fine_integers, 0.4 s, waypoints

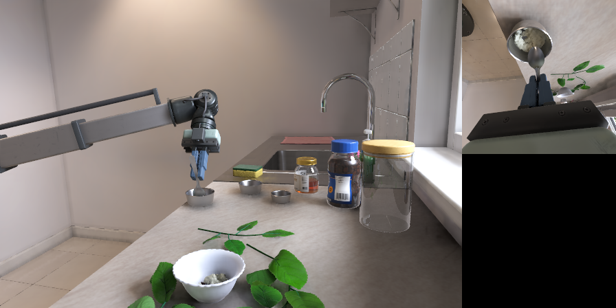R 887 253 91, 7 -58 -81, 99 12 -1, 8. Camera 1212 -513 288, -29 94 -17, 96 28 -4
88708,25322,9094,17344,19615,-5688,816

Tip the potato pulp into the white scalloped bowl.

89199,24581,7982,18693,20955,-3970,0
